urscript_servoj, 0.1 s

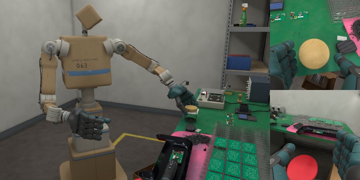R joints 16 9 87 81 -57 13, 617 -49 138, 53 83 -16, 85 -52 9, 117, tips 0 -73 180, 43 70 184, 14 70 184, -14 70 184, -43 70 184. L joints -9 60 112 -155 69 -30, 465 590 88, 50 40 -77, 62 -79 -1, 111, tips 0 69 181, 43 -68 184, 14 -68 184, -14 -68 184, -43 -68 184. Torso joints 492. Camera 1689 -313 623, -89 37 -26, 39 92 0
servoj([0.2729, 0.1528, 1.5170, 1.4121, -0.9904, 0.2345]) # right
rq_move(64) # right
set_thumb([0.000, -0.073, 0.180]) # right
set_index([0.043, 0.070, 0.184]) # right
set_middle([0.014, 0.070, 0.184]) # right
set_ring([-0.014, 0.070, 0.184]) # right
set_little([-0.043, 0.070, 0.184]) # right
servoj([-0.1619, 1.0419, 1.9501, -2.7121, 1.2021, -0.5229]) # left
rq_move(73) # left
set_thumb([0.000, 0.069, 0.181]) # left
set_index([0.043, -0.068, 0.184]) # left
set_middle([0.014, -0.068, 0.184]) # left
set_ring([-0.014, -0.068, 0.184]) # left
set_little([-0.043, -0.068, 0.184]) # left
set_torso([0.492])

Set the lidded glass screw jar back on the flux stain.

servoj([0.2728, 0.1530, 1.5171, 1.4111, -0.9903, 0.2351]) # right
rq_move(63) # right
set_index([0.043, 0.071, 0.184]) # right
set_middle([0.014, 0.071, 0.184]) # right
set_ring([-0.014, 0.071, 0.184]) # right
set_little([-0.043, 0.071, 0.184]) # right
servoj([-0.2139, 1.2052, 2.0731, -2.6225, 1.2382, -0.3763]) # left
rq_move(51) # left
set_thumb([0.000, 0.076, 0.180]) # left
set_index([0.043, -0.074, 0.184]) # left
set_middle([0.014, -0.074, 0.184]) # left
set_ring([-0.014, -0.074, 0.184]) # left
set_little([-0.043, -0.074, 0.184]) # left
